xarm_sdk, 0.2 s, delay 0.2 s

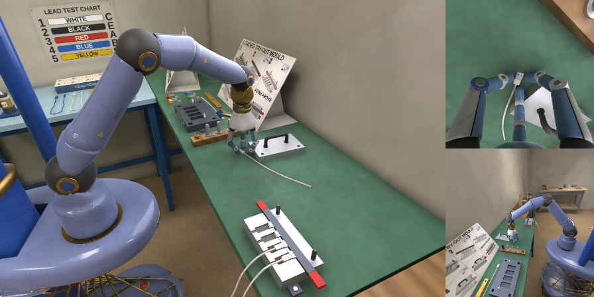R 524 212 15, 1 0 -100, 95 32 1, 24, tips 0 -20 147, 18 10 147, -17 10 146. Base. Camera 387 -556 532, 7 83 -55, 99 -11 -4
arm.set_servo_cartesian([524.0, 212.5, 15.1, 179.3, 0.3, 108.9])
arm.set_gripper_position(146)
arm.move_thumb(0.0, -20.2, 146.7)
arm.move_index(17.7, 10.2, 146.7)
arm.move_middle(-17.3, 9.7, 146.5)
base.move(0.0, 0.0, 0.0)

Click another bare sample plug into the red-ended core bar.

arm.set_servo_cartesian([524.9, 213.0, 13.6, 179.3, 0.3, 114.9])
arm.set_gripper_position(86)
arm.move_thumb(0.0, -15.2, 146.5)
arm.move_index(12.7, 7.1, 146.7)
arm.move_middle(-13.4, 7.7, 146.5)
